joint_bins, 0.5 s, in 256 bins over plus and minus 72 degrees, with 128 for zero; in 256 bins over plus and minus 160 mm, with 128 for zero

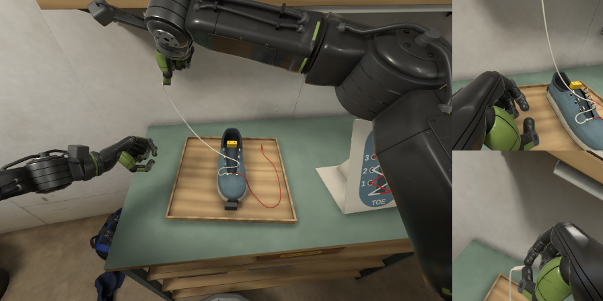R joints 111 -1 -88 73 65 -69 78, 565 162 362, 20 26 -95, 97 10 23, 0, tips 17 37 107, 19 52 109, 7 45 63, -11 43 56, -22 42 51. L joints 119 78 -140 121 29 -2 107, 459 209 175, 14 -75 -65, -98 0 -21, 3, tips 17 -34 106, 18 -60 108, 6 -43 74, -10 -40 66, -22 -39 59. Torso joints 382. Base. Camera 104 5 573, 71 1 -71, 2 -100 0

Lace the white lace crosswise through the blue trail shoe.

96 142 127 139 83 165 160 0 128 128 128 128 128 128 128 128 128 128 128 128 128 128 128 128 128 128 128 128 128 128 9 128 128 128 128 128 128 128 128 128 128 128 128 128 128 128 128 128 128 128
